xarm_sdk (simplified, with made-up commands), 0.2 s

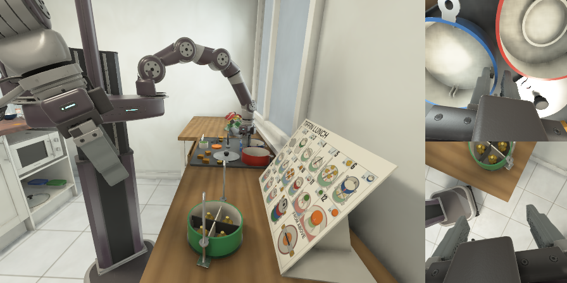R 536 -70 1119, 3 36 -93, 100 -9 0, 94. L 203 641 912, 0 0 -100, 23 -97 0, 21. Base. Camera 872 -117 1250, -75 59 -30, 61 79 1
right.set_servo_cartesian([535.9, -70.2, 1118.7, -179.8, -21.1, 84.7])
right.set_gripper_position(850)
left.set_servo_cartesian([202.6, 640.6, 911.6, -179.9, -0.1, 13.6])
left.set_gripper_position(186)
base.move(0.0, 0.0, 0.0)

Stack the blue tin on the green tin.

right.set_servo_cartesian([536.3, -70.1, 1118.5, -179.8, -21.1, 84.7])
left.set_servo_cartesian([202.9, 640.3, 911.3, -179.9, -0.1, 13.6])
left.set_gripper_position(0)
